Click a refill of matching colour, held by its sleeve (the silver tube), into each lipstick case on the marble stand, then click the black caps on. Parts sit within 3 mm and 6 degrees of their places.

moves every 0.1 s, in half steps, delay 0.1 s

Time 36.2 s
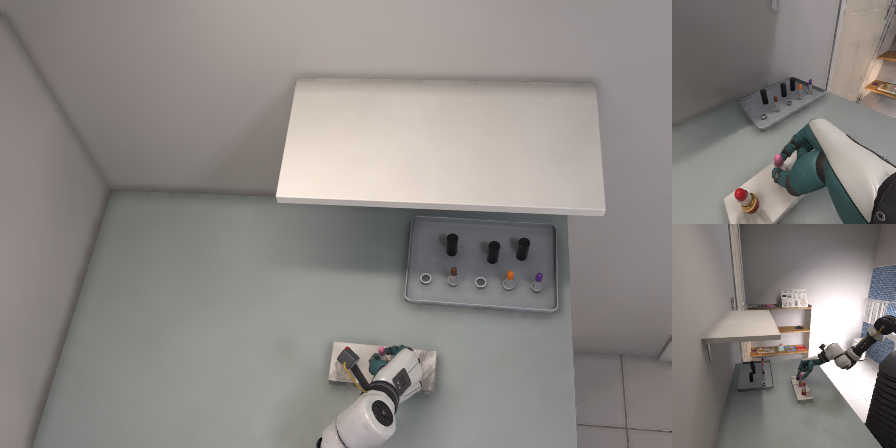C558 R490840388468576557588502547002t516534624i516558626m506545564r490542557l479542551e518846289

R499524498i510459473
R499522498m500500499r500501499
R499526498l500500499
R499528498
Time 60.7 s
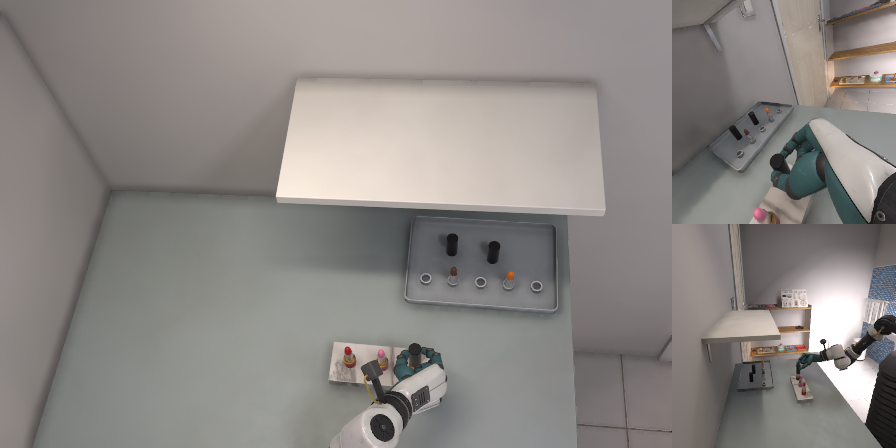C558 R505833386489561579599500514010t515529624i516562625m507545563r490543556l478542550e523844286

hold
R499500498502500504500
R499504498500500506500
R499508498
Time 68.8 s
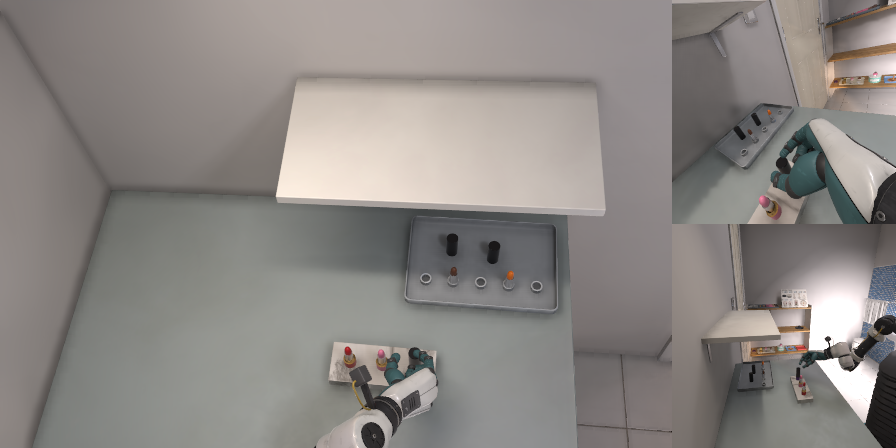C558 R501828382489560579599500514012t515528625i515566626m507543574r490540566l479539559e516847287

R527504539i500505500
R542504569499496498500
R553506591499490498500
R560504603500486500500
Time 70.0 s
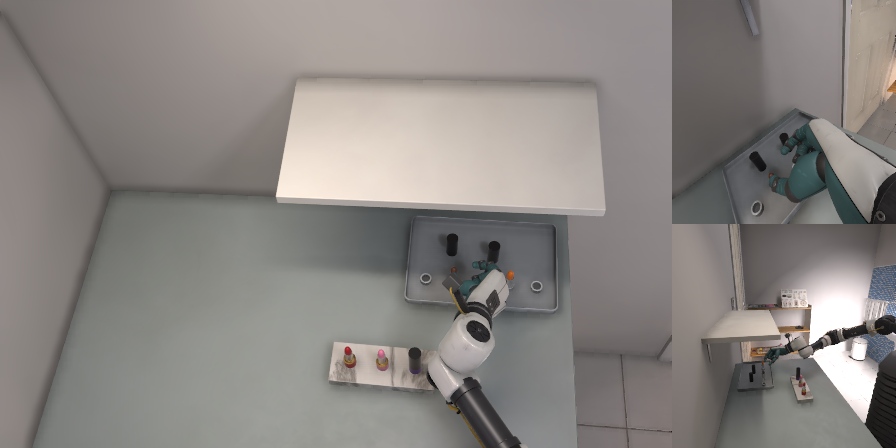C558 R535834429461561568587500550020t515522625i515571626m507543574r490540566l479539559e547811304

R562512539502472499500
R554516530501476497500
R551516524499480498500
R548520521499482498500
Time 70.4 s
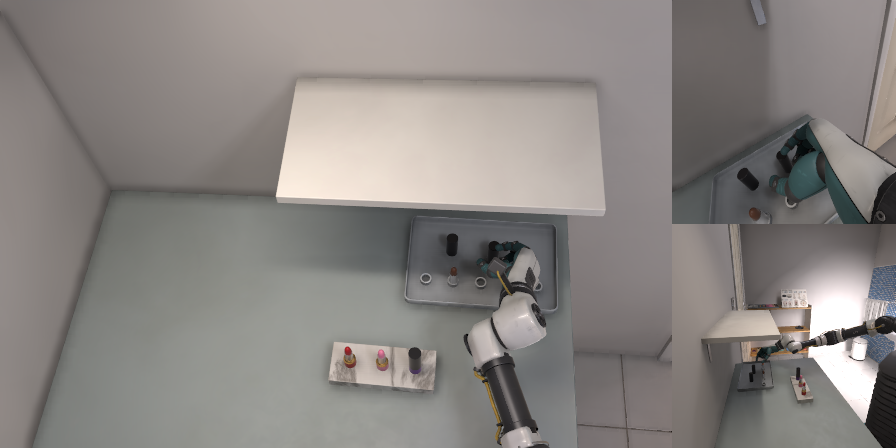C558 R547837437449562560576500565020t515522625i515571626m507543574r490540566l479539559e542811311

R544524516500484500500
R527520508502488499500
R511508500
hold
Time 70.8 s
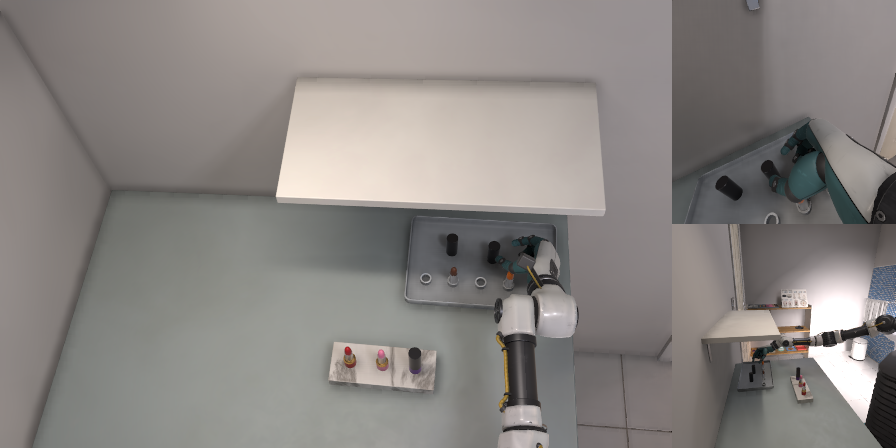C558 R555842440443561555570500572020t515522625i515571626m507543574r490540566l479539559e537809319

R498494494
hold
hold
hold
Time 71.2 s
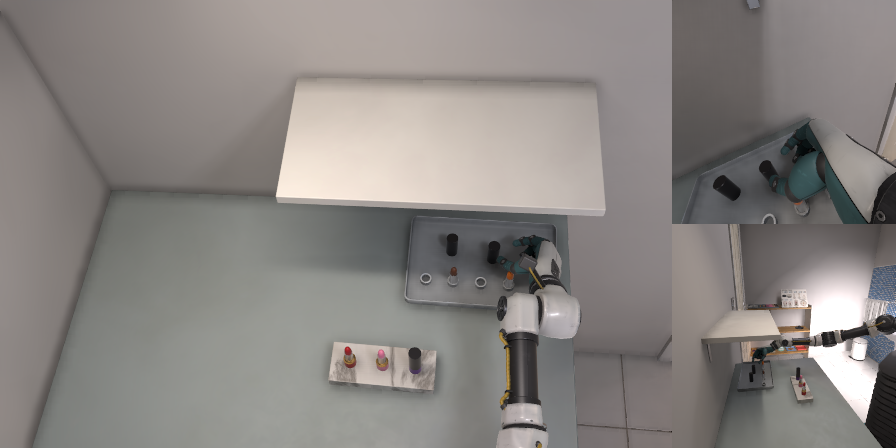C558 R555842440443561555570500572020t515522625i515571626m507543574r490540566l479539559e537809319

hold
R497494493
hold
hold
hold
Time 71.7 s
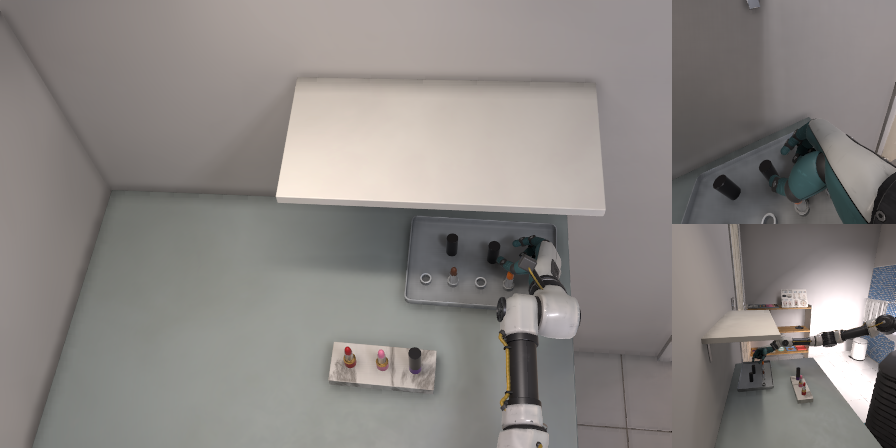C558 R555842440443561555570500572020t515522625i515571626m507543574r490540566l479539559e537809318

R497498497
R484510509497500499500
R472522520496498495500t500501500i500499500
R463526526
R470524521497498497500
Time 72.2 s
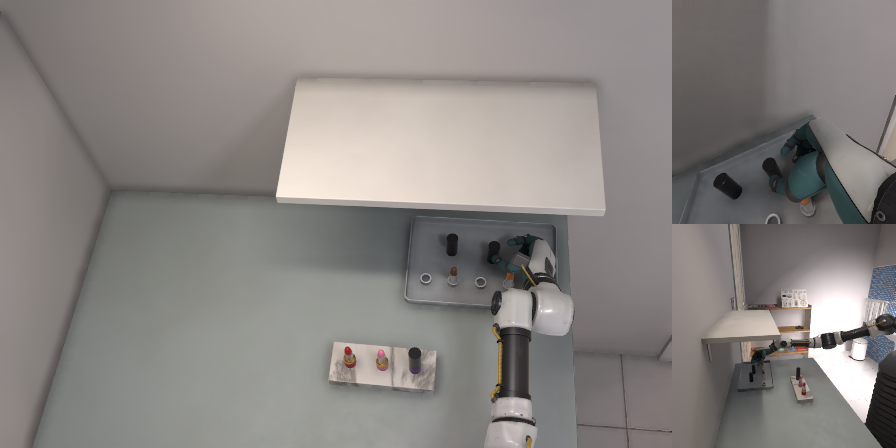C558 R551846444444563553569500573020t515523625i515571626m507543574r490540566l479539559e530810324

R482512510i500499500
hold
hold
Rt500506500i500494500
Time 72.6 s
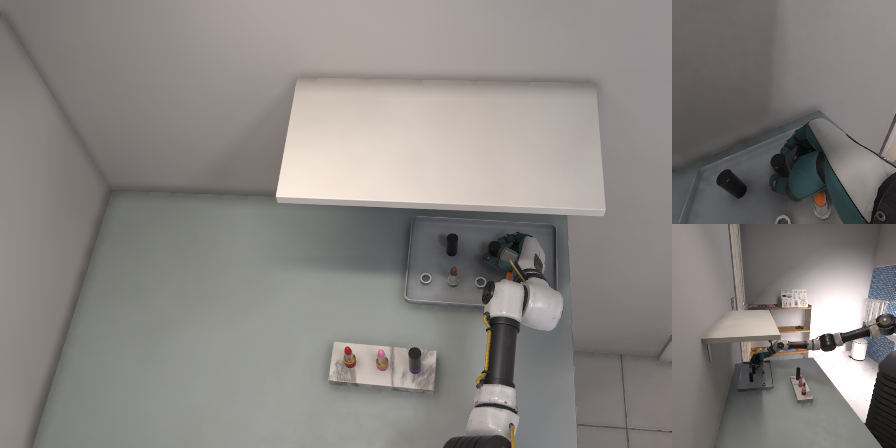C558 R549848446444564552568500573019t515523625i515570626m507543574r490540566l479539559e526810328

R498494494
Rt500506500i500494500
Rt500505500i500494500
Rt500501499i500498499
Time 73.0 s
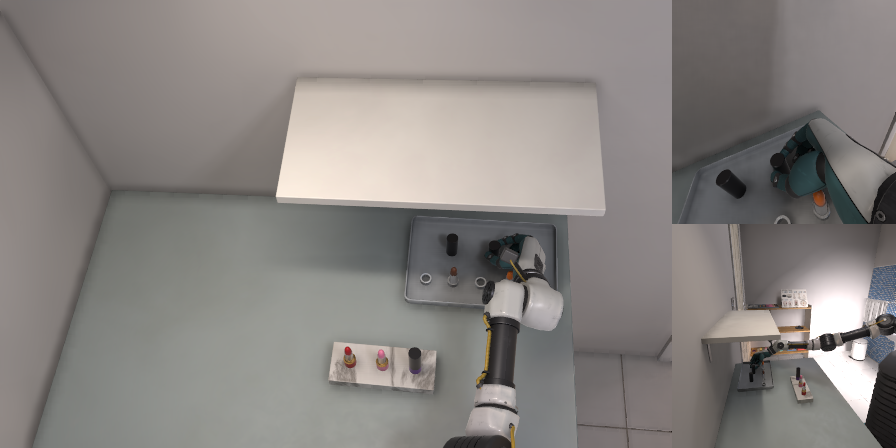C558 R549848446444564552569500573011t515529625i515565626m507543574r490540566l479539559e526809328

Rt500505498i501494498m499500499r500500499l500500499
Rt501510497i502491497m500500497r500500497l500500497
Rt501513497i502489497
Rt501512497m500500497r500500497
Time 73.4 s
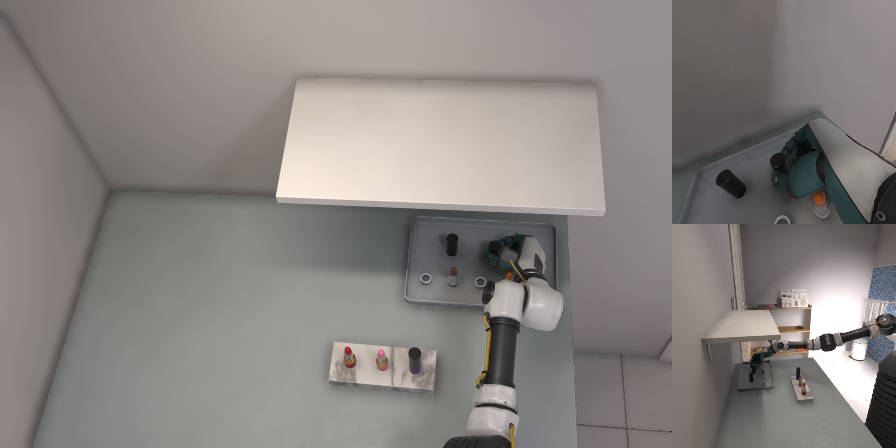C558 R549848446444564552569500573009t515530624i516563625m507544572r490540564l479540557e526809328

Ri501489497m500500497r500500497l501500498
Rm500500497l501501498
Rm500500497r500500497l501501498
Rm500500497r500500497l500500498
